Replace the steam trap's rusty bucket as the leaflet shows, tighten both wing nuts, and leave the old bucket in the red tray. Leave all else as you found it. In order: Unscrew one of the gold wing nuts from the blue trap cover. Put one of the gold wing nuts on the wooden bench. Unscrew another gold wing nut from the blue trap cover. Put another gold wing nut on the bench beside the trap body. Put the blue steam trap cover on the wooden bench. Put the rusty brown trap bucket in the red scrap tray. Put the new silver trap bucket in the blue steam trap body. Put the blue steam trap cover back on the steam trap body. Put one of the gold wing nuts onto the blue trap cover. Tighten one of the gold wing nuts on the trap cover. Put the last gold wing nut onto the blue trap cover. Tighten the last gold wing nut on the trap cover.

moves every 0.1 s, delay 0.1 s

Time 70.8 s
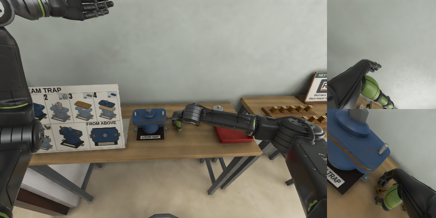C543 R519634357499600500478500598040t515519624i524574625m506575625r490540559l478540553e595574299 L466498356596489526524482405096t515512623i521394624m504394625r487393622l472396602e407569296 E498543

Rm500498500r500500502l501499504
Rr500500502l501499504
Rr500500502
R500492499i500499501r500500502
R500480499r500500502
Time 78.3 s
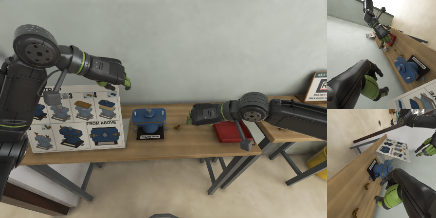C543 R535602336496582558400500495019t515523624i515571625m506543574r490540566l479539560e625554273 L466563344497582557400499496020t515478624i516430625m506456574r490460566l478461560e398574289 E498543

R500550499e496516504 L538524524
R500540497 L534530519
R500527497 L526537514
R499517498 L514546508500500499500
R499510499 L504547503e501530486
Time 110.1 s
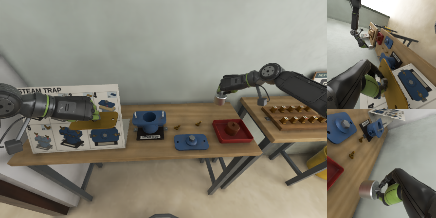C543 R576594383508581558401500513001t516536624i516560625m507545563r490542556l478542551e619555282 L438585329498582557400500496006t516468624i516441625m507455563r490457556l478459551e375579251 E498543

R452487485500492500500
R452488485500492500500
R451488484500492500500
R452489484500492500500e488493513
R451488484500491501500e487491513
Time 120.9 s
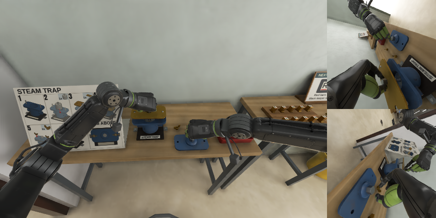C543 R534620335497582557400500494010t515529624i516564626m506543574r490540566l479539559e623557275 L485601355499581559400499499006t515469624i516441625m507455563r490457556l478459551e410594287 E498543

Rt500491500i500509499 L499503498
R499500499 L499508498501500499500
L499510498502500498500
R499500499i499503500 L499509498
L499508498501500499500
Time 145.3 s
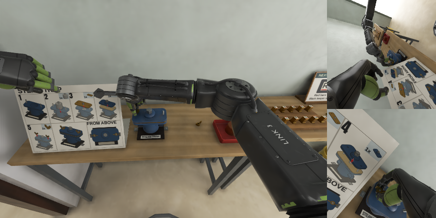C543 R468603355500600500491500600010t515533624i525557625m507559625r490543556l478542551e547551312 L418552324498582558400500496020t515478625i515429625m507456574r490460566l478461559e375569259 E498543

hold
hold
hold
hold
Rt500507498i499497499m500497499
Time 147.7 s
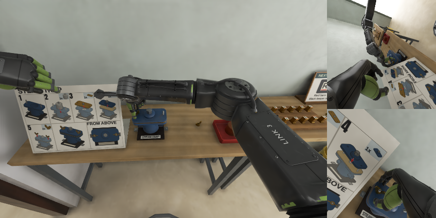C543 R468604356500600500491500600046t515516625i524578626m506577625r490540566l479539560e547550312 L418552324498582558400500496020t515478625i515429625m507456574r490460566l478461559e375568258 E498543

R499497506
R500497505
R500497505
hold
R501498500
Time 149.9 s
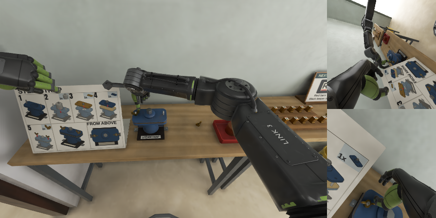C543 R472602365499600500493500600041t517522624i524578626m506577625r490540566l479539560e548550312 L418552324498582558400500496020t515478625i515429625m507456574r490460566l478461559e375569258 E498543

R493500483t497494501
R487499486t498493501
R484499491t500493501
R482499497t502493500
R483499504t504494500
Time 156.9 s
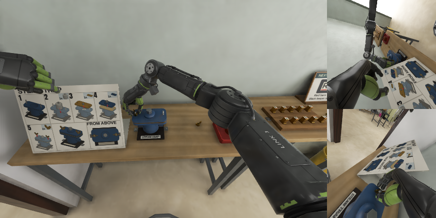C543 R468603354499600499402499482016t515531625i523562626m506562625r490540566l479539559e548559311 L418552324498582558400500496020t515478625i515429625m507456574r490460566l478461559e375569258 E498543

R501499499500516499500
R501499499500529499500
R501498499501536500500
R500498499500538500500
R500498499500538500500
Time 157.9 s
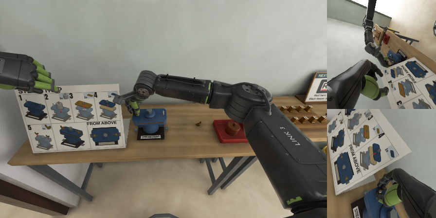C543 R467603354500600500438500578020t511529625i523562626m507565626r490540566l479539559e558555312 L418552324498582558400500496020t515478625i515429625m507456574r490460566l478461559e375569258 E498543

R502499501500542499500t507504499m498495498
R502499501500537499500t509505500m498494498
R503499500500532499500m498493498
R503499500500525499500t512507499
R504499499500518500500t514508499m497492497
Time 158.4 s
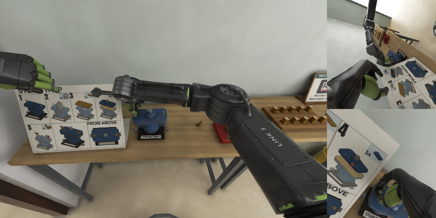C543 R467603355499600500504500600021t508528624i523562626m508566626r490540566l479539559e543554311 L418552324498582558400500496020t515478625i515429625m507456574r490460566l478461559e376569258 E498543

R504499499500513500500t516508499m497491497
R504499499499511499500t518509498m497490496
R504499499499511499500t519509498m497489496
R504499499499511500500t520510498
R504499498499511500500t521511497m497488495e487496497
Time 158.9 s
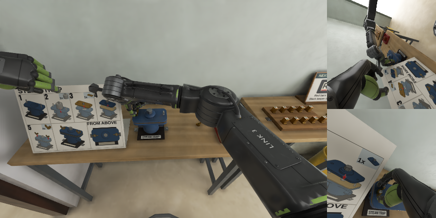C543 R467603355500600500526500597021t508528624i523562626m508566626r490540566l479539559e537555309 L419552324498582558400500496020t515478625i515429625m507456574r490460566l478461559e376569258 E498543

R502499498500498500500t522512498e499500500 Le501502501
Rt523512497m496487495
R502498499500498500500t523513497m497487495
R501499499t523513496m497486494
Rt524514496m497485494
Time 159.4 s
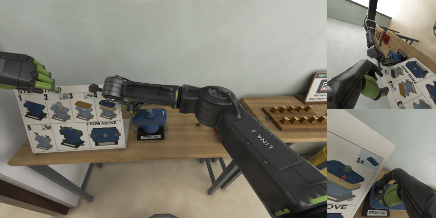C543 R467603355499600501525499597021t510528625i523562626m507566626r490540566l479539559e537555309 L419552324498582558400500496020t515478625i515429625m507456574r490460566l478461559e376569259 E498543

R502499499500498500500t525506496i500508500m496494495
R502499499499487501500t525505496m497495495
R502498499499474501500m497496495
R501497499500463501500t524505496m498497496
R501490498501461501500t520504496m498498497e530497505
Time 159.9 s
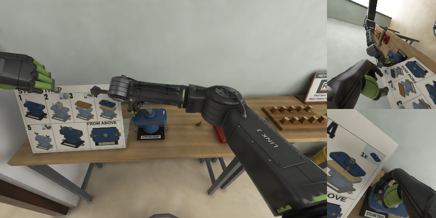C543 R467603355499600500503500600025t516527624i523570626m504565624r490540566l479539559e543555311 L418552324498582558400500496020t515478625i515429625m507456574r490460566l478461559e376569259 E498543

R501473498500473501500t514504497m500500499e521487502 Le499499498
R510464499500486501500t505504498m501501500e520484501
R530475501500494501500t490498503m502505503e534490500
R550493502500497500500t482494504m502506504e548499498
R557498503500498500500t482494503m502505503
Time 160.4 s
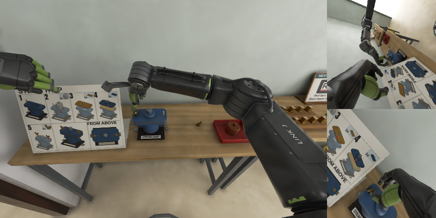C543 R474593356499600501461499592023t533529621i523570626m504565622r490540566l479539559e560551312 L418552324498582558400500496020t515478625i515429625m507456574r490460566l478461559e376569258 E498543

R557499503499498500500
R554500503499498500500m501501500
R553499503500498500500
R554499502500498500500e544500483
R554499502499498500500
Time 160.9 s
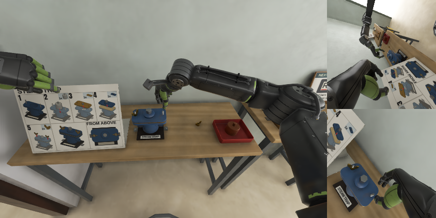C543 R500593358499600500458499591032t516524624i523570626m506570625r490540566l479539559e586553307 L418552324498582558400500496020t515478625i515429625m507456574r490460566l478461559e375569258 E498543

R555499503499498500500
R555500503500498500500
R555499503500498499500
R552502503500498499500
R550510503500498500500e526504476
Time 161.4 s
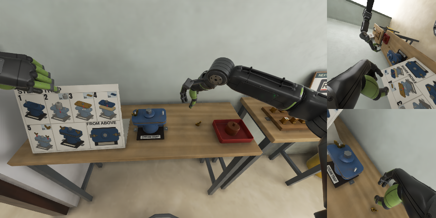C543 R532593360500600500454500589032t515524624i523570626m506570625r490540566l479539559e607554294 L418552324498581558400500496020t515478625i515429625m507456574r490460566l478461559e375569258 E498543

R541523502499498500500e520507480
R524538500e511512488
R510549499
R503552500
R501549499
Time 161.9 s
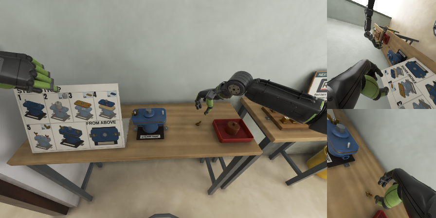C543 R549608361500600499452501588032t515524624i523570626m506570625r490540566l479539559e615559286 L418551325498582558400500496020t515478625i515429625m507456574r490460566l478461559e375568259 E498543

R500539498
R500526498
R500512499
R500502499
hold
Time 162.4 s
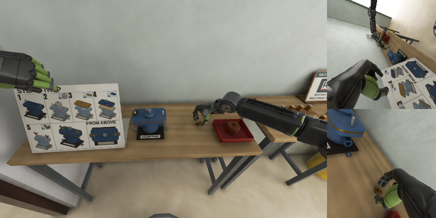C543 R549626361500600499452501588032t515524624i523570626m506570625r490540566l479539559e614567285 L418551324498582558400500496020t515478625i515429625m507456574r490460566l478461559e375568259 E498543

hold
R500503503501499500500t500503500i500497499
R500508507t500512498i500493499m500495499r500501498l500500499
R500510505501499500500t500505499i500496499m500498499r500500499l500501500
R500509502t501514496i499493498m500493498r500500498l500500498
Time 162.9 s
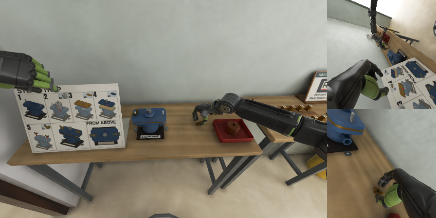C543 R549629363500600500451500587022t515530624i523566625m506568625r490540565l479539559e613568286 L418551325498582558400500496020t515478625i515429625m507456574r490460566l478461559e375568259 E498543

R501509499t500495501i500503500m500500501r500500501l500500501
R501509498
hold
hold
R500499500
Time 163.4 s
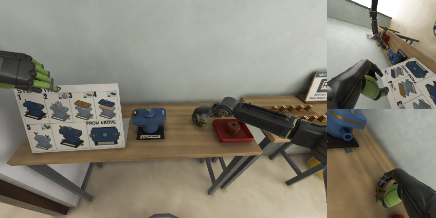C543 R549633363500600500451500587026t515527624i523568625m506567625r490540566l479539560e613570286 L418551324498582558400500496020t515478625i515429625m507456574r490460566l478461559e375568259 E498543

hold
Rt500505500i500497500m500495500
hold
Rm500495500
Rt500504500i500497500m500495500
Ri500497500m500495500
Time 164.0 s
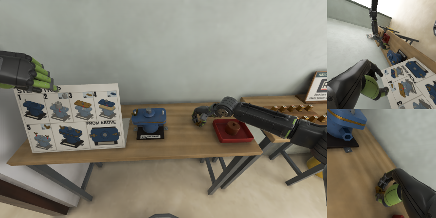C543 R549633363500600500451500587018t515531624i523565625m506563625r490540566l479539560e613570286 L418551325498582558400500496020t515478625i515429625m507456574r490460566l478461559e375568259 E498543

Rt500504500i500497501m500495500
Rt499499500i500497501m500500499
Ri500496500m500500499
Ri500494500
Ri500494500
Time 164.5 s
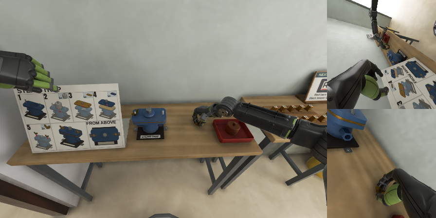C543 R549633364500600500451500587014t515531625i523561626m506560625r490540566l479539560e613570286 L418551325498582558400500496020t515478625i515429625m507456574r490460566l478461559e375568259 E498543

Ri500494500
Rt501505499i500499499m500499500
Rt501510498i499498499m500497499r500500498l500500498
Rt501508498i500500499m500498499r500500497l501500497
Rt501507498i499497499m500497499
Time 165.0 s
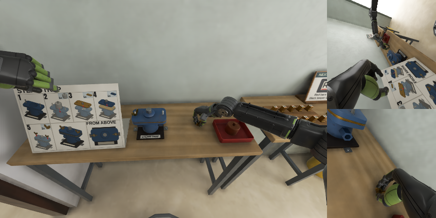C543 R549633363500600500451500587011t515532624i524557626m506560625r490540566l478539559e613570286 L418551325498582558400500496020t515478625i515429625m507456574r490460566l478461559e375568259 E498543

Rt501507498i499496498m500496498r500500497l501501497
Rt501508498i499495498m500495498r500500497
Rl500500498
Rr500500497l500500498
R500496499l500500498
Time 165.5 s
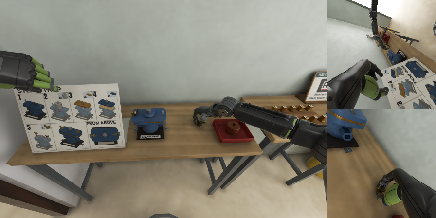C543 R549633363500600500451500587010t515533624i524556625m506560625r491540561l479540555e613570286 L418551325498582558400500496020t515478625i515429625m507456574r490460566l478461559e375568259 E498543

R500484499
R501470499r499501498l500501498e503484501
R501456499
R500447498
R500443498r500501498l500501499
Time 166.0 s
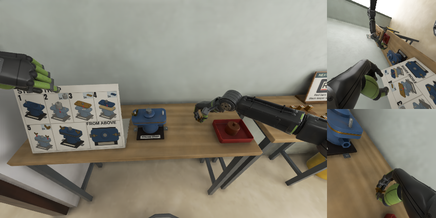C543 R549622363500600501451499587010t515533624i524556625m506560625r490541558l479541552e614565286 L418552324498582558400500496020t515478625i515429625m507456574r490460566l478461559e375569258 E498543

R498444498t501509497
R487450496500502500500
R473459493499505500500r500502499e488480514
R459474490499508500500t500508498
R450489489500511500500t500509498m499495498
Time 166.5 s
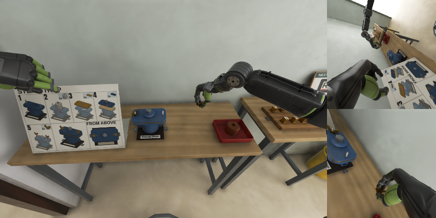C543 R545597362500600501453499588010t515533624i524556625m506560625r490542556l478542551e613555289 L418552325498582558400500496020t515478625i515429625m507456574r490460566l478461559e374569258 E498543

R445498488500512500500t500508498
R445498488500511500500t501510497
R446498488500511500500t501511497i499495499m500494498
R448499489500511500500t501512496i499494498
R456505496500509500500t501510497i499495498e456496519
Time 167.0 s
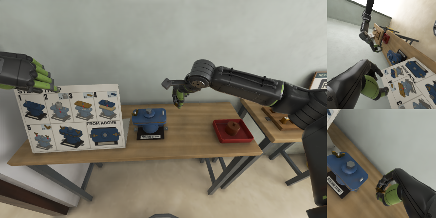C543 R515592356500600500473500596009t515534624i524557625m506560625r490543556l478542551e594552303 L418552324498582558400500496020t515478625i515429625m507456574r490460566l478461559e375569258 E498543

R469511503501507500500t501511497i499495498e466501513
R484513505t501510497
R496512503500501500500t501508498i499496499
R501506501m500495498
hold
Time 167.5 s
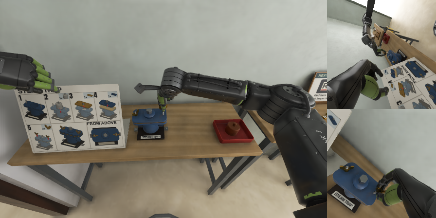C543 R501598356500600500484500599009t515534624i524556625m506560625r490543556l478542551e580553309 L418552324498582558400500496020t515478625i515429625m507456574r490460566l478461559e375569258 E498543

hold
hold
R501500499
R502501499
R502502499
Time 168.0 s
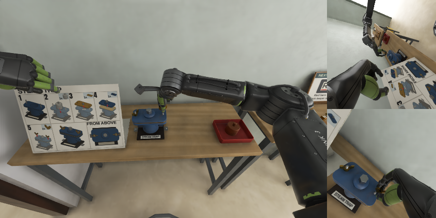C543 R500599357500600500483500599010t515533624i524556625m506559625r490543556l478542551e580554309 L418552324498582558400500496020t515478625i515429625m507456574r490460566l478461559e375569258 E498543

R502503499
R501504498
R501504498
R501504499
R501504499
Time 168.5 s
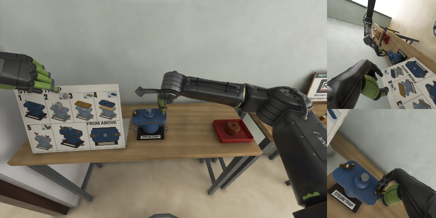C543 R500601356500600500483500599010t515533624i524556625m506559625r490543556l478542551e580555309 L418552324498582558400500496020t515478625i515429625m507456574r490460566l478461559e375569258 E498543

R501504499
R501504499
R501504499
hold
R501500499
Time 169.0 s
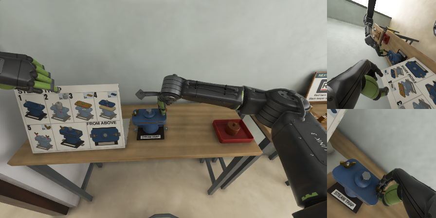C543 R500604356500600500483500599010t515533624i524556625m506559625r490543556l478542551e580557309 L418552324498582558400500496020t515478625i515429625m507456574r490460566l478461559e375569258 E498543

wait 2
Rt500504499i500498499m500497499
Rt500499500i500499500m500499500
Rt500498500i500502500m500502500
Rt500496500i500504500m500504500
Rt500490500i501514500m500511500r500499502l500499501
Rt500485500i500520500m500517500r500496504l500500503
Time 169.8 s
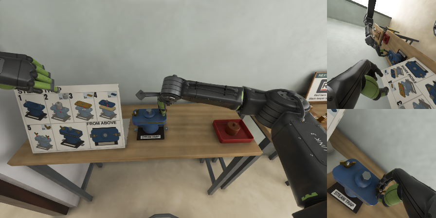C543 R500604356500600500483500599014t515531624i524558626m506561625r490543556l478542551e580557309 L418552324498582558400500496020t515478625i515429625m507456574r490460566l478461559e375569258 E498543

Rm500514500r500499505l500498505
Rt500493500i499508500m500507500r500499503l500499503
Rr500501505l501498504
hold
Rl501499503
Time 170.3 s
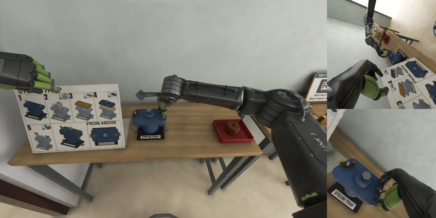C543 R500604356500600500483500599046t515516625i524577626m506577625r490541562l478539557e580557309 L418552324498582558400500496020t515478625i515429625m507456574r490460566l478461559e375569258 E498543

Rr500500502
Rl500500502
Rr500499501l500500501
Rr500499501
hold
R500498500500498500500
R499497503500495500500
R498496505500493501500
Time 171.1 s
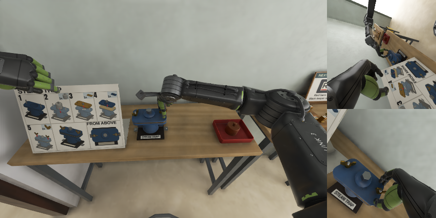C543 R500604357500600500481500598046t515516625i524577626m506577625r490540566l479539560e580557309 L418552324498582558400500496020t515478625i515429625m507456574r490460566l478461559e375569258 E498543

R498496506500493501500
R499497505500492500500
R498497505500492500500
R499497504500494500500
hold
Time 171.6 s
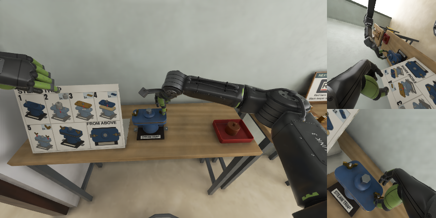C543 R499602360500600500468500595046t515516625i524577626m506577625r490540566l479539560e580557309 L418552324498582558400500496020t515478625i515429625m507456574r490460566l478461559e375569258 E498543

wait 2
R501498499
R500499499
R496499499
R491499500
R488499504e488497503
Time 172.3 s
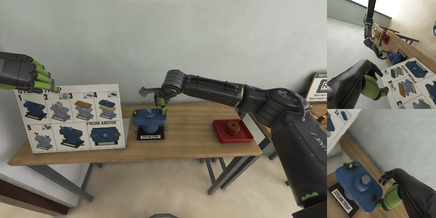C543 R498602361500600500466500594046t515516625i524577626m506577625r490540566l479539560e579557309 L418552324498582558400500496020t515478625i515429625m507456574r490460566l478461559e375569258 E498543

R488499509
R493499514
R501499517t501505500
R509499516
R515499512501500501500t500507499
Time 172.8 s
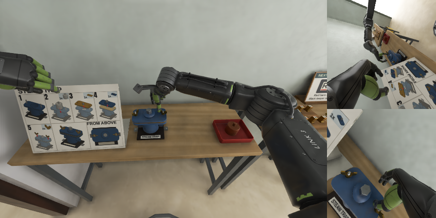C543 R493602366500600500466501594050t516512625i524577626m506577625r490540566l479539560e573556311 L418552325498582558400500496020t515478625i515429625m507456574r490460566l478461559e375569258 E498543

R520499506t499506499
R521499499t497505499
R519500491
R515500485t496500500
R508500481t496497500
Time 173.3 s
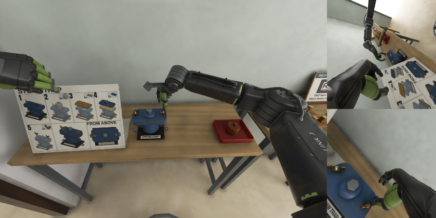C543 R501602368499600501467499594041t517521624i524577626m506577625r490540566l479539560e580557309 L418552324498582558400500496020t515478625i515429625m507456574r490460566l478461559e375569258 E498543

R501500480t496495501e507496498
R493500482t498493501e500497500
R487499485t499492501
R483499492t502492501
R481500498t503494500
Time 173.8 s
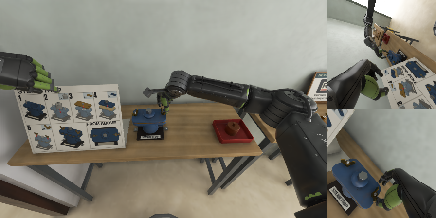C543 R500603360500600501467499594043t511519624i524577626m506577625r490540566l479539560e582556308 L418552324498581558400500496020t515478625i515429625m507456574r490460566l478461559e375569258 E498543

R482499505t505496500
R486498512t506500500
R493498516t507503500
R499499518t506506500
R507499516t504508500
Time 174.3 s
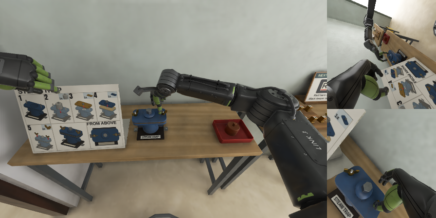C543 R493603363500600500466500594053t513509624i524577626m506577625r490540566l479539560e574557310 L418552324498582558400500496020t515478625i515429625m507456574r490460566l478461559e375569258 E498543

R514499513t501509500
R519499507t499509500
R521499500500500500500t497507500
R520499493t495505500
R516500487t494501500e518496495
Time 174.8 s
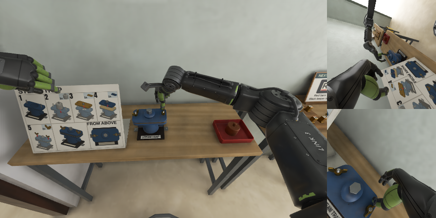C543 R499603369499600500466500594043t521519624i524577626m506577625r490540566l479539560e577557309 L418552324498582558400500496020t515478625i515429625m507456574r490460566l478461559e375569258 E498543

R509500482t493498500e513498496
R503500480t494495500e509499497
R495500481t496493500
R488500484t499492500
R483499491t501492500
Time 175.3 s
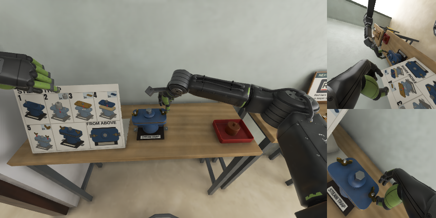C543 R502603361500600500467500594040t512522624i524577626m506577625r490540566l479539560e583556308 L418552324498582558400500496020t515478625i515429625m507456574r490460566l478461559e375569258 E498543

R481499498t503493500
R482499505t505495501
R485498511t506499501
R492498516t507502501
R499498518t506506500
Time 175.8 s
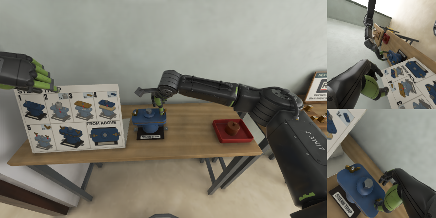C543 R494603362500600500466500594053t511509624i524577626m506577625r490540566l479539560e575556310 L418552324498582558400500496020t515478625i515429625m507456574r490460566l478461559e375569258 E498543

R507499517t504508500
R513499514t502510500
R519499508t499510500
R521499501t497508499
R519499492
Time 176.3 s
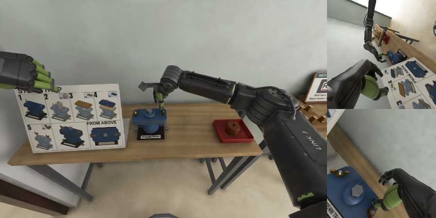C543 R497603370500600500466500594046t520516625i524577626m506577625r490540566l479539560e576557310 L418552324498582558400500496020t515478625i515429625m507456574r490460566l478461559e375569258 E498543

R516500486t494502499
R510500482t494498500
R503500481t494495501e509498497
R495500482t496493501e500498500
R489499484t498492501e494499502
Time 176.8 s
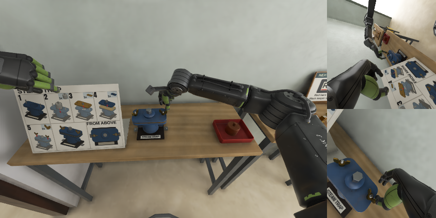C543 R503603363500600500467500594038t514524623i524577626m506577625r490540566l479539560e583557307 L418552324498582558400500496020t515478625i515429625m507456574r490460566l478461559e375569258 E498543

R483500490t501492501e487500504
R481499497t503493501
R482499504t505495501
R485499510t507498501
R492498515t507502500
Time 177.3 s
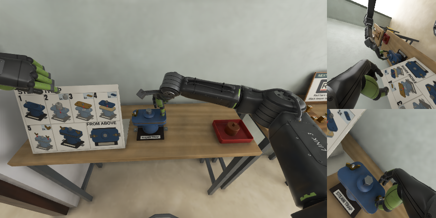C543 R495604360500600500466500594050t510512624i524577626m506577625r490540566l479539560e577557309 L418552324498581558400500496020t515478625i515429625m507456574r490460566l478461559e375569258 E498543

R498498517t506505500
R504498513t504507500
R507499506t502509499
R507499502t500510499
Rt497511499
